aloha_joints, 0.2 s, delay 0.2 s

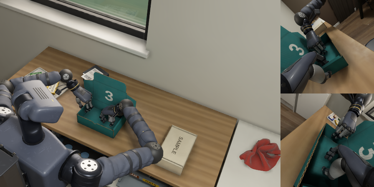R joints 71 25 -83 84 93 -55 -35, 530 10 797, 1 0 -100, 6 100 0, 28, tips 15 28 123, 23 71 124, 6 71 125, -10 41 64, -21 39 58. L joints 59 49 -64 94 101 -64 -49, 515 158 822, 0 -8 -100, -12 99 -8, 5, tips 16 -36 123, 23 -56 123, 6 -57 123, -10 -42 58, -21 -41 53. Torso joints 603. Base. Camera -410 -649 2160, 64 33 -70, 52 -85 8
[1.037, 0.861, -1.116, 1.649, 1.770, -1.120, -0.858, 0.06, 0.016, -0.036, 0.123, 0.023, -0.056, 0.123, 0.006, -0.057, 0.123, -0.010, -0.042, 0.058, -0.021, -0.041, 0.053, 1.245, 0.443, -1.441, 1.474, 1.625, -0.969, -0.607, 0.29, 0.015, 0.028, 0.123, 0.023, 0.071, 0.124, 0.006, 0.071, 0.125, -0.010, 0.041, 0.064, -0.021, 0.039, 0.058, 0.603, 0.000, 0.000, 0.000]

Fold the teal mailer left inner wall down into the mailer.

[1.082, 0.777, -1.192, 1.562, 1.683, -1.212, -0.782, 0.00, 0.017, -0.047, 0.120, 0.023, -0.054, 0.123, 0.006, -0.055, 0.122, -0.010, -0.043, 0.056, -0.021, -0.042, 0.051, 1.228, 0.432, -1.451, 1.440, 1.627, -0.971, -0.633, 0.37, 0.015, 0.023, 0.124, 0.023, 0.072, 0.125, 0.006, 0.072, 0.125, -0.010, 0.040, 0.064, -0.021, 0.039, 0.058, 0.601, 0.000, 0.000, 0.000]
